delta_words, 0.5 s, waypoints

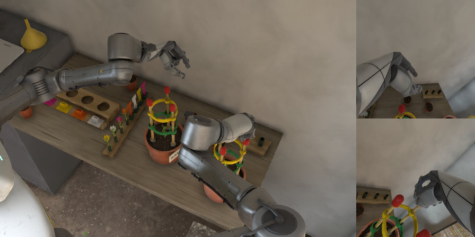R 199 975 667, 30 94 16, 83 -34 43, 0, tips 25 71 99, 24 65 113, 6 43 71, -10 41 63. L 21 896 871, 65 72 -24, -35 0 -94, 15, tips 15 -29 134, 17 -73 135, 7 -47 80, -11 -44 71. Base. Camera 2041, 0 80 60, 100 0 0

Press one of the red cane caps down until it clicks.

R down 35 away 1 tipaway 0t499497507i498482462m500500499r500500501 L left 4 up 2 tipaway 0 close 1t500500499i500500500m500500500r500500499 B500500500
